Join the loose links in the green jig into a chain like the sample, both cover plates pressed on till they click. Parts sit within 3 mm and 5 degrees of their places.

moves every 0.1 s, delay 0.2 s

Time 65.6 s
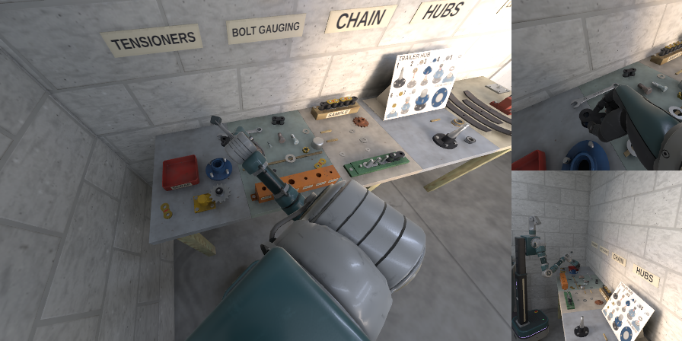C557 R472629368443576532550501587009t516531624i516564625m506545563r489543556l478541551e544633284

B504473427
B504473427
B504474429
B504477435
B504481445
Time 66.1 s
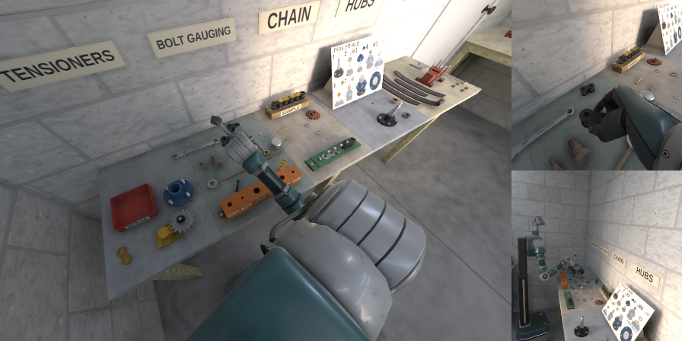C557 R471629367443576532550501587009t516531624i516564625m506545563r489543556l478541551e546633284

B503485457
B502489470
B501494485
hold
R499499498
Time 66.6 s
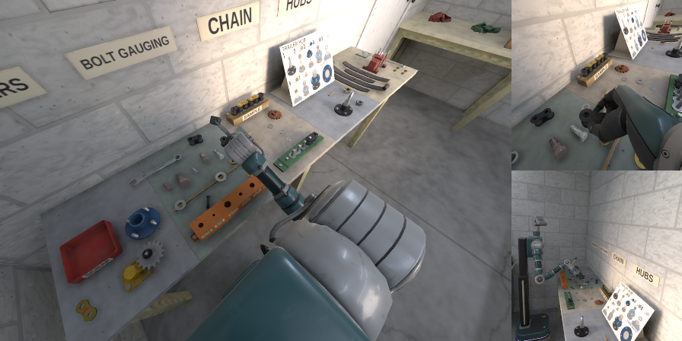C557 R471629367443575532550501587008t516531624i516564625m506545563r489543556l478541551e543633283

hold
hold
hold
B500501499
B499509496
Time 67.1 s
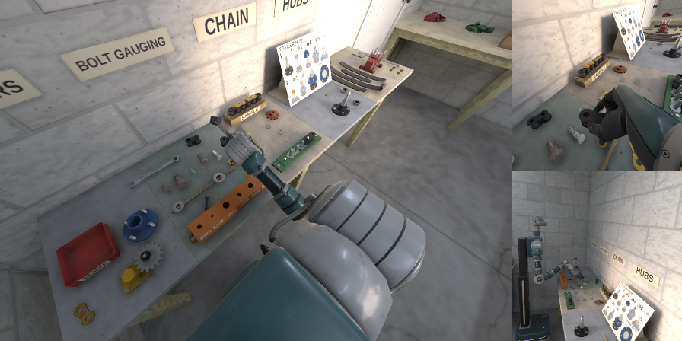C557 R471629367443575532550501587008t516531624i516564625m506545563r489543556l478541551e544633284

R499498498 B497522491
B494537485
B492549480
B492558476
B492561475
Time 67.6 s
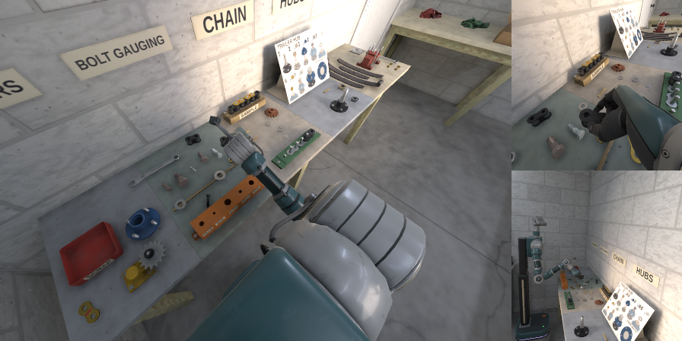C557 R470629366443576532550501587008t516531624i516564625m506545563r489543556l478541551e542633282

B492559476
B493553478
B494543481
B496531486
Rt502517495 B497516493
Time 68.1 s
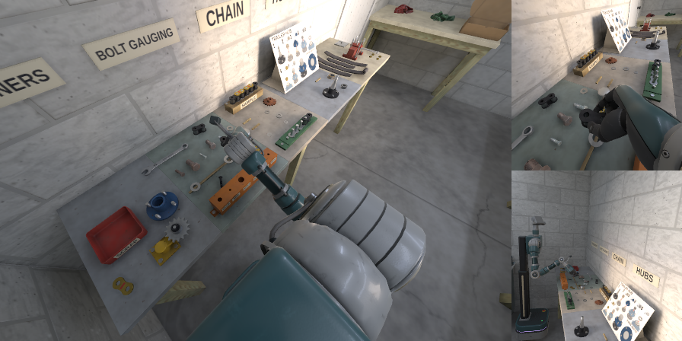C557 R471629367443575532550500587008t516531624i516564625m506545563r489543556l478541551e544633285

hold
hold
hold
hold
hold
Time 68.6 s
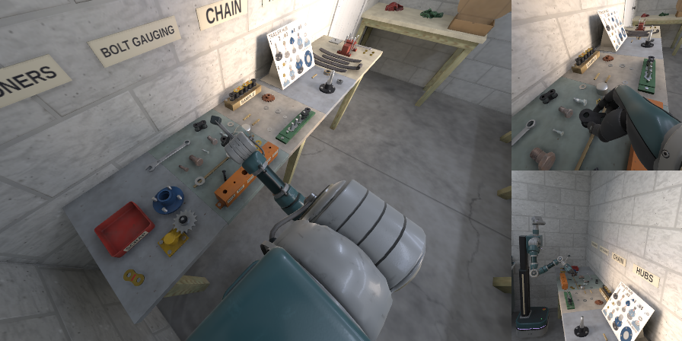C557 R471629367443576532550501587009t516531624i516564625m506545563r489543556l478541551e543633284

hold
hold
hold
hold
R507498502500501500500
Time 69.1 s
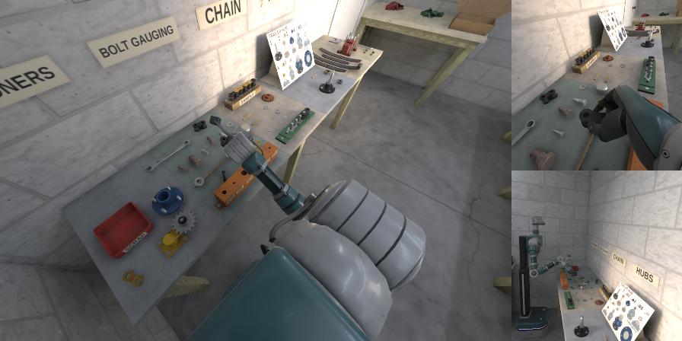C557 R471629367443576532550501587009t516531624i516564625m506545563r489543556l478541551e543633284

R516497507500503500500
R526496512500508500500
R532495516500514500500
R536495518500523500500e491501503
R537495519500530500500e481502506
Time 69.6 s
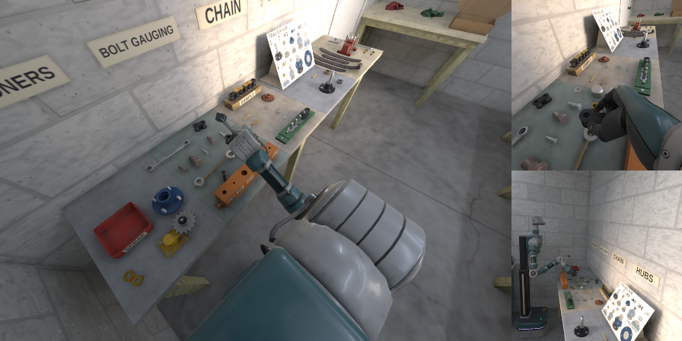C557 R477629371445576535555501584009t516531624i516564625m506545563r489543556l478541551e545633284

R536496518500534499500e474501509
R536496518500535499500e471499513
R535496519500534499500e472496517
R535497520500534499500e473493522
R535497520500534499500e472490524
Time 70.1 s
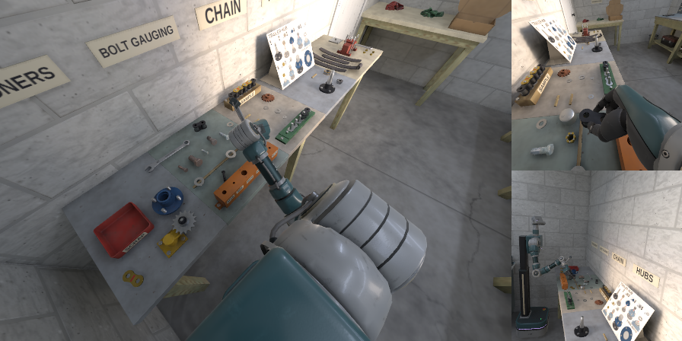C557 R498627382470576558589501545009t516531624i516564625m506545563r489543556l478541551e535633287

R535498520501534500500e464489523
R535498520501534500500e463484526
R534500520500534499500e463478530
R536500522500534499500e465471535
R536503523500533500500e471466539
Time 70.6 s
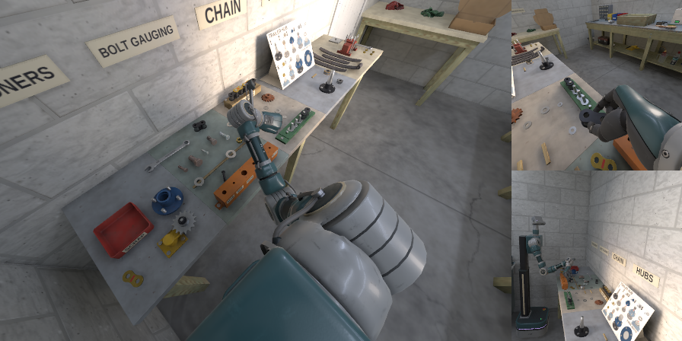C557 R518626394509575565599501484009t516531624i516564625m506545563r489543556l478541551e518628299

R536508522500526500500e481466537
R534513519500518500500e495471531
R522517511500509500500
R510518504500503500500
R502511499
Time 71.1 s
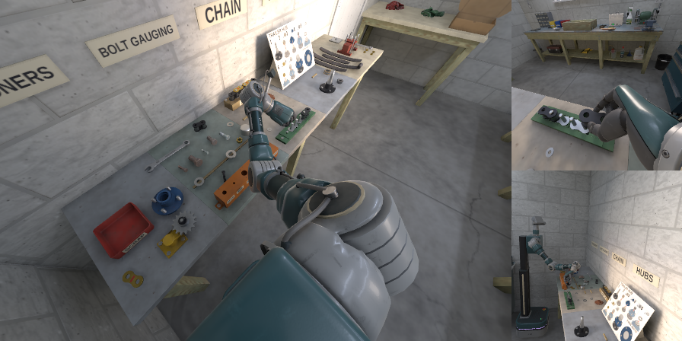C557 R539630406541576551578501437009t516531624i516564625m506545563r489543556l478541551e507612316

hold
R499499498
hold
hold
hold
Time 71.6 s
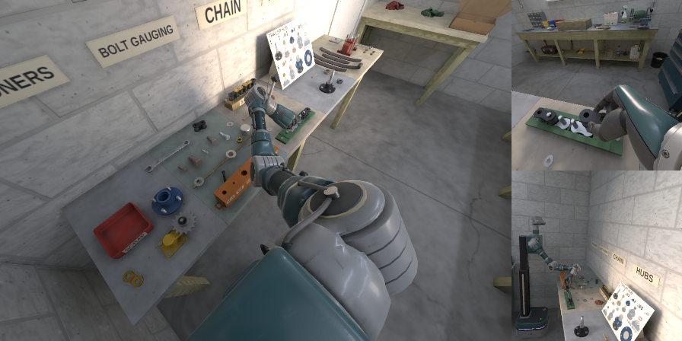C557 R542636407542576550576501435009t516531624i516564625m506545563r489543556l478541551e508611317

hold
R501497499
hold
hold
hold
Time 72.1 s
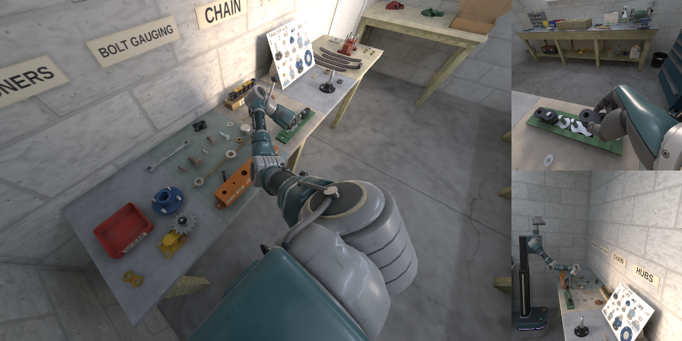C557 R542636407542576550576501435009t516531624i516564625m506545563r489543556l478541551e508611318

hold
R499498500500498500500
R499498502499496500500
R500499502
R500501500499498500500
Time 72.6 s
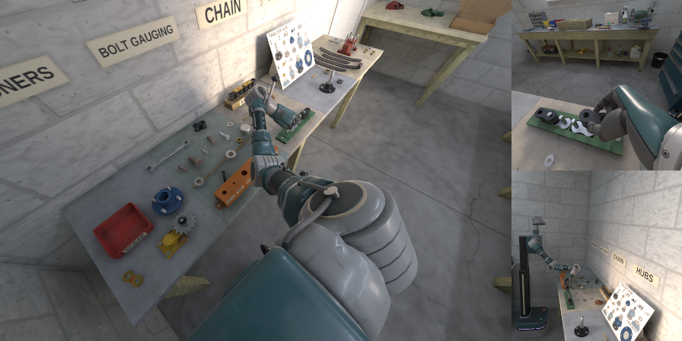C557 R542636408541576551577501437009t516531624i516564625m506545563r489543556l478541551e508611318

R500503498500499500500
R500504498
R500503498
R500503498
R500504498
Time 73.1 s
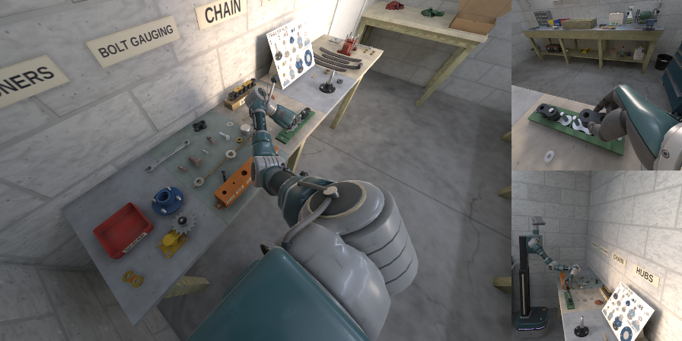C557 R542637409540576551579500439009t516531624i516564625m506545563r489543556l478541551e508612317

R500504498
R500504498
R500504498
R500504498
R500504498
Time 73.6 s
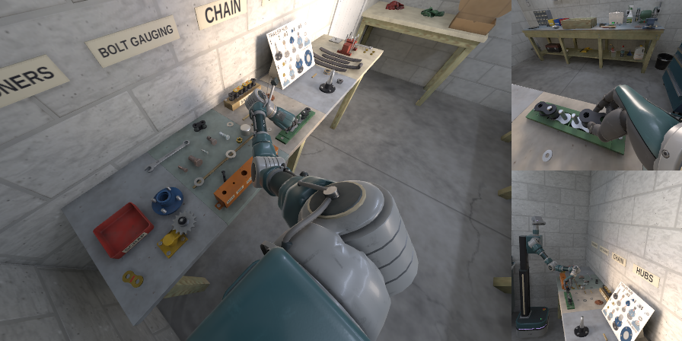C557 R542640409540576551579500439009t516531624i516564625m506545563r489543556l478541551e509612317

R500504498
R499504498
R500503498
R500503498
R500504498
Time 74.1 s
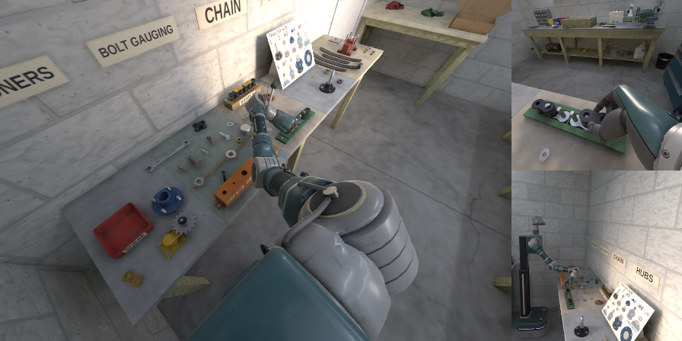C557 R541644409540576551579500439009t516531624i516564625m506545563r489543556l478541551e509612317

R500504498
R500504498
R500504498
hold
hold
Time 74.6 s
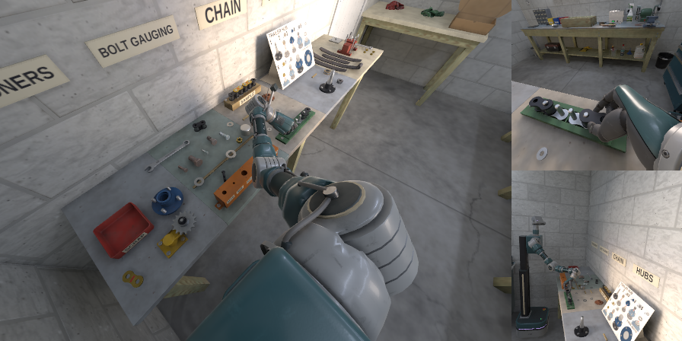C557 R542646409540576551579500439009t516531624i516564625m506545563r489543556l478541551e509612317

hold
R500499498t501511497i501489497
Rt500502500i500498500
Rt500499500i500501500
Rt500499500i500501500
Rt500498500i500502500
Rt500498500i500502500
Rt500496500i500504500
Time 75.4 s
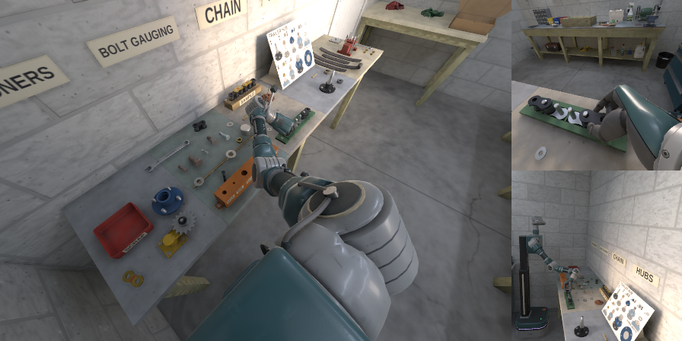C557 R542647409540576551579500439012t515528624i516566625m506545563r489543556l478541551e509612317

Rt500495500i500502500m500499502r500499502l500500501
Ri500502500m500499506r500498504l500499504
Rl500499503
Rm500500506r500499506l501498505
Rm500500506l501500503
Ri499501500m500500502l500501503
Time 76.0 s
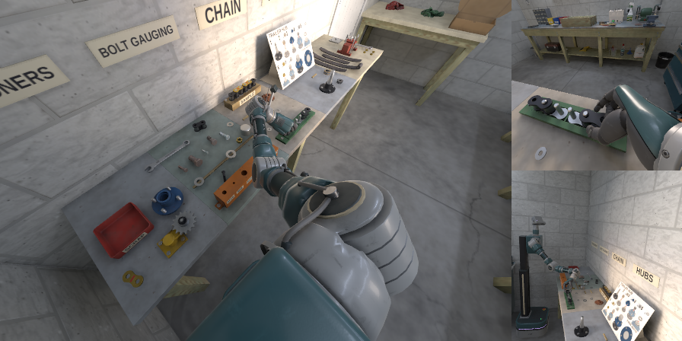C557 R542647409540576551579500439019t515523624i516570625m506544568r490541559l478541554e509612317

Rm500500502r500500502l501500502
Rm500500502r500500502l500500501
R500496499
R500489499r500500502l500499501
R498480498t500496500i500504500
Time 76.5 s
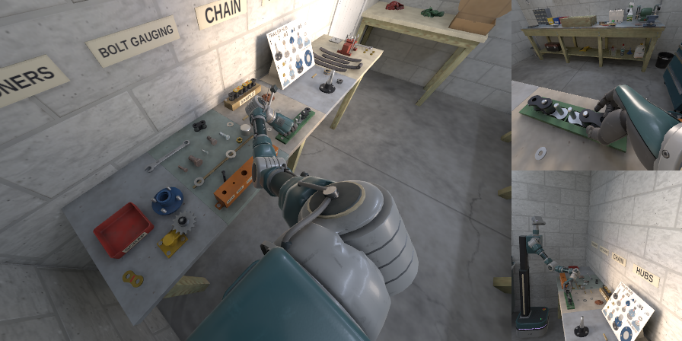C557 R542647409540576551579500439019t515523624i515571625m506543573r490541565l478540558e509612317

R494473497
R485472496499495501500l501500501
R469478493497486502500
R457486490495478503500t500499500
R453492489496473504500
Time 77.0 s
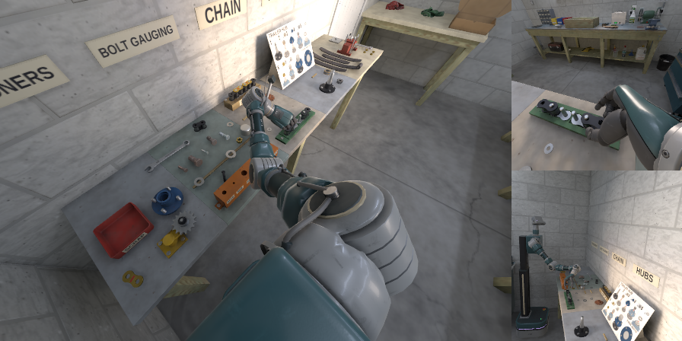C557 R537636408536577552582500443025t515519624i515575625m506544574r490541566l478539560e507612316

R454495490498471504500
R455497490500471504500
R456497491502472504500e508517478
R458497491504475503500e521516486
R464499492504481502500e523511493
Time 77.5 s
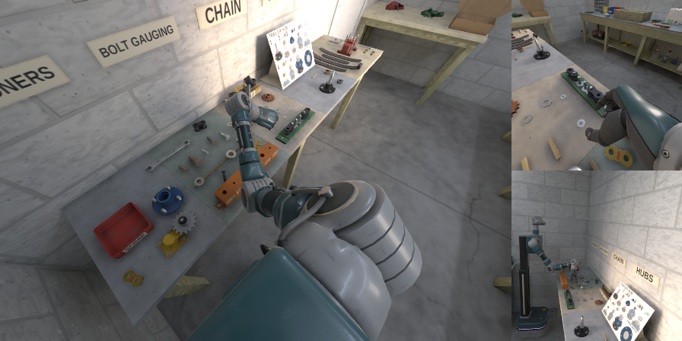C557 R511633404502581558599504490026t515519624i515575625m506544574r490541566l479539560e501621303

R472500494502489501500e517504501
R480499496501495501500e510500505
R490499498
hold
hold
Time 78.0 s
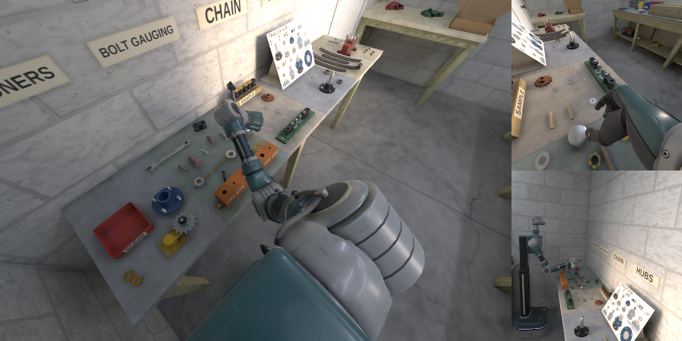C557 R494633401486579560599506515026t515519624i515575625m506544574r490541566l479539560e510626299

R501499498
B500498501
B502492503
B504483506
B506473509
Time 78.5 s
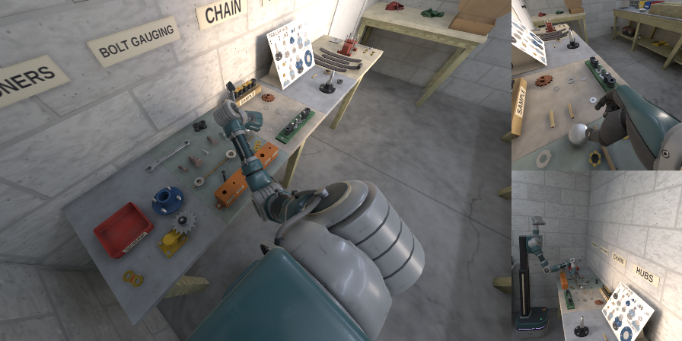C557 R494633401486579560599507514026t515519624i515575625m506544574r490541566l479539560e510626299

B507464512
B508457515
B510453517
B510452518
B510452517
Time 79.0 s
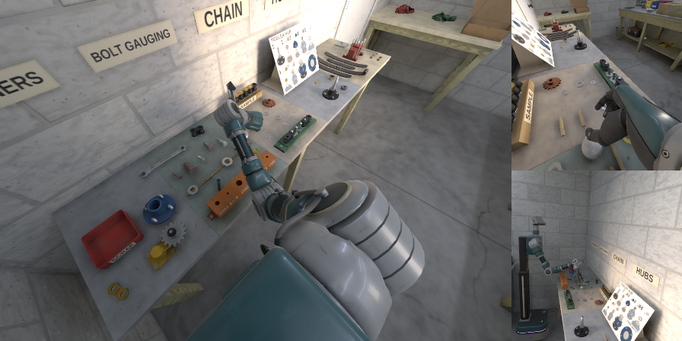C557 R494633402486579560599507514026t515519624i515575625m506544574r490541566l479539560e509626298

B510454516
B509458515
B508465513
B506473510
B504482507
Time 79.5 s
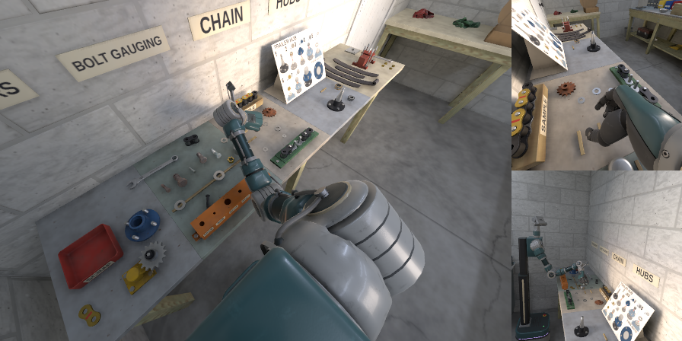C557 R494633401486579560599507514026t515519624i515575625m506544574r490541566l479539560e509626297

B501492503
hold
hold
hold
hold
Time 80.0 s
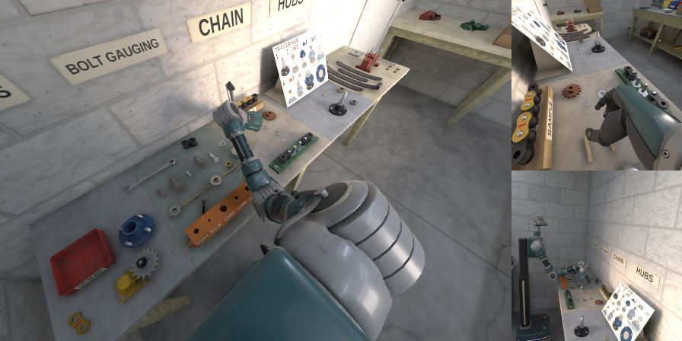C557 R494632401486579560599507514026t515519624i515575625m506544574r490541566l479539560e510626299

hold
hold
hold
hold
hold
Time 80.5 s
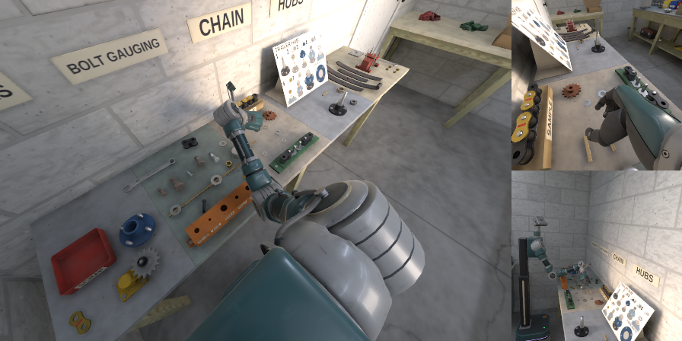C557 R494633401486579560599507514026t515519624i515575625m506544574r490541566l479539560e510626299

R491498497500499499500e502498505
R480498496500497498500e503496508
R469497494500490494500e504497507
R461497492501481490500e507499504
R457498491505472487500e514504498
R456498491509465485500e522507495
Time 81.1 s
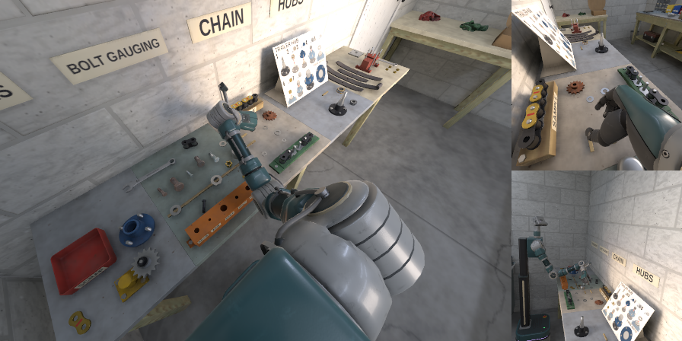C557 R486632400485579559598503521026t515519624i515575625m506544574r490541566l479539560e511625301

R454499491511462484500e526505497
R453499491512462482500e526501503
R452500491511462481500e523497509
R452500492509463480500e519492515
R455499493503465478500e511486522
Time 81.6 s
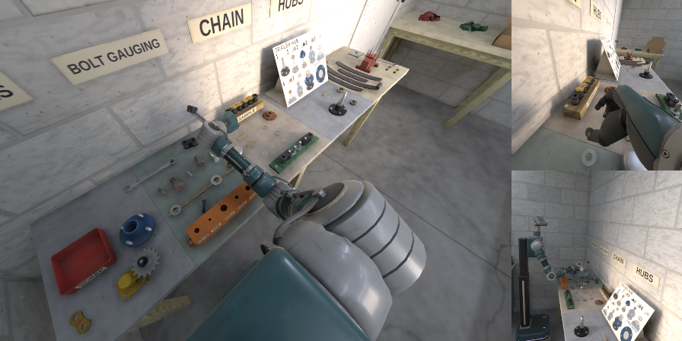C557 R461632396473577558565470570026t515519624i515575625m506544574r490541566l479539560e521627301

R459499494497468477500e501481528
R464499496491471478500e493476531
R468499497486474478500
R470500498483476480500
R470502497481478482500
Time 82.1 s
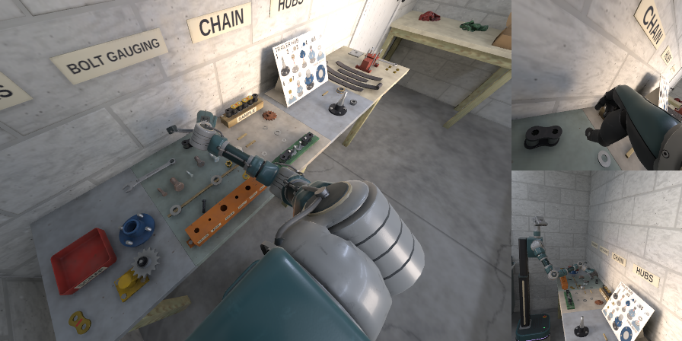C557 R439634392475588541498458591026t515519624i515575625m506544574r490541566l479539560e524620312

R469506496481481485500
R469510495483484488500
R478517495489490492500
R490519497
R499513498
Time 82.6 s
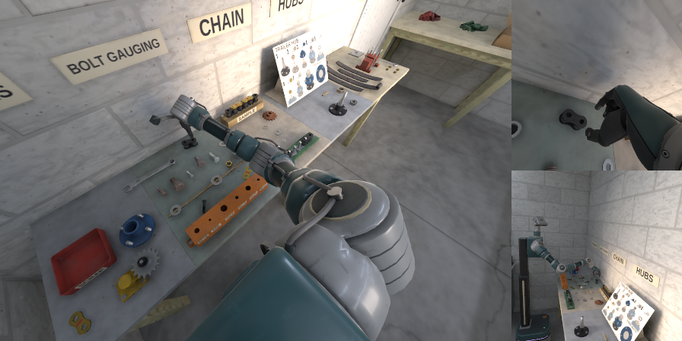C557 R424638390497600504456495590026t515519624i515575625m506544574r490541566l479539560e507604323

R501504498
hold
R499499499500500500500
R499499499
hold
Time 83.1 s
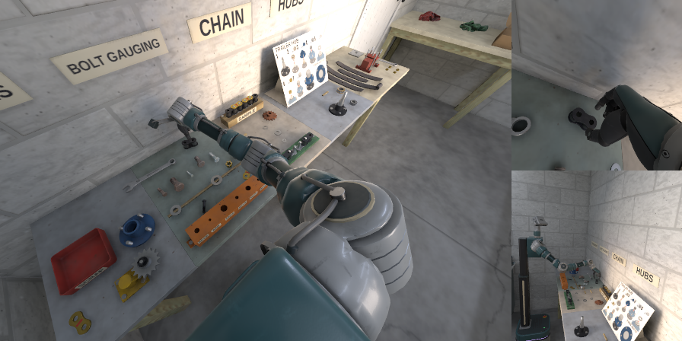C557 R421643389500600500453500588026t515519624i515575625m506544574r490541566l479539560e503604323

hold
hold
R498503497500501500500
R496507497500502500500
R497512497
R499515498
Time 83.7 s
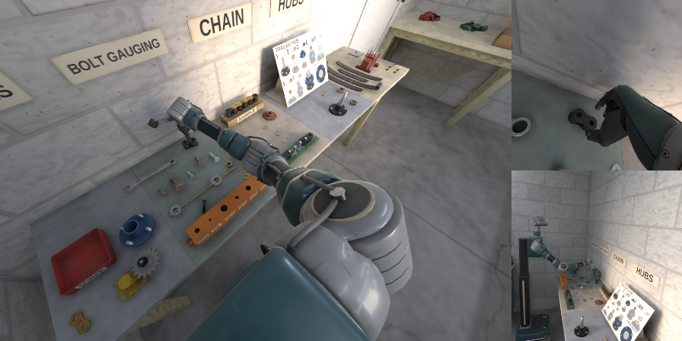C557 R421644389500600500453500588026t515519624i515575625m506544574r490541566l479539560e503604323

R500515498
R500512498
R500506499
hold
hold
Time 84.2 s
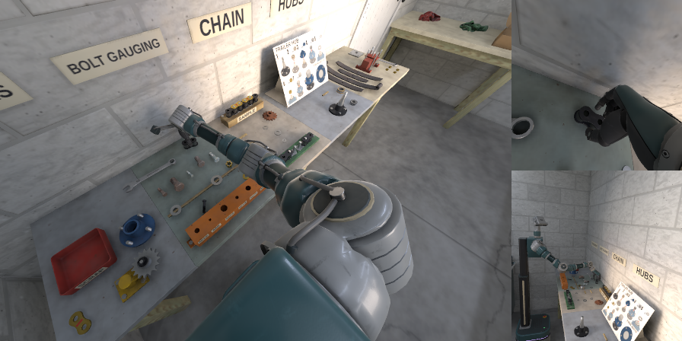C557 R420651389500600500454500589026t515519624i515575625m506544574r490541566l479539560e501605321

hold
Rt500506500i500494500
Rt500511500i500489500
Rt500512500i500488500
hold
Rt500504499i501494499m500500499r500500499l500500499
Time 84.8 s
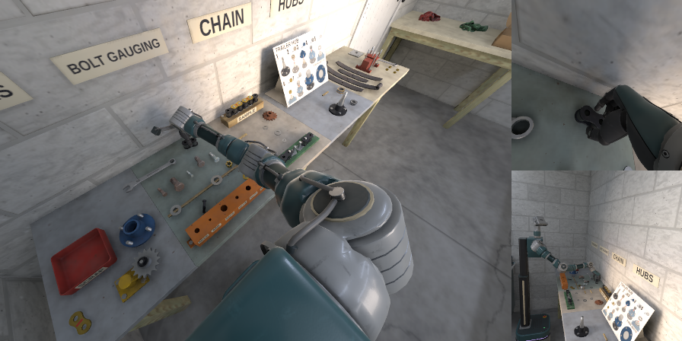C557 R420652389500600500454500589018t515524624i515570626m506544574r490541566l479539560e501605321

Rt501510497i502488496m500500497r500500497l500500497
Rt502517494i503481493
Rt502518494m500500497r500500497l501501497
Rt502520494i503481494m500500497r500500497l501501498
Rm500500497l501501498
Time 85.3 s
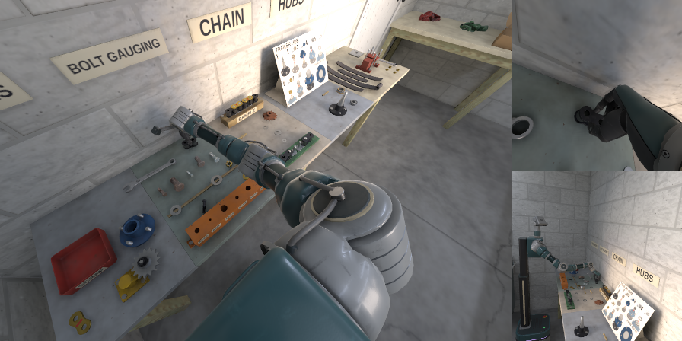C557 R420652389500600500454500589009t515530624i515563625m506544572r490540564l478539557e501605321

Rm500500497r500500497l500500498
Rm500500497l500500498
Rm500500497r500501497l500500498
R500497498
R500494498m500500497r500501497l500501498
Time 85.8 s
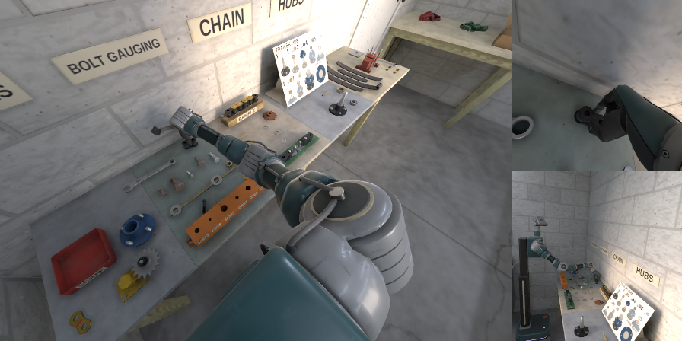C557 R420652389500600500454500589009t515530624i515563625m507544567r490540560l478540554e501605321

R500489499
R500483499
R501477498500498500500i503481493m500501499r500501499l500501499
R502470496500495500500
R507466493500487500500
